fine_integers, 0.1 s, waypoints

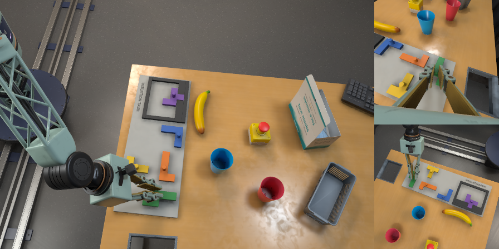R 851 -650 58, 57 13 -81, 21 -98 0, 14. Camera 892 -927 1057, 4 47 -88, 100 6 8
85133,-65029,5820,-29122,-3143,-9320,1352

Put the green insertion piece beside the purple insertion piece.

84914,-58153,9337,-29486,1375,-9109,0
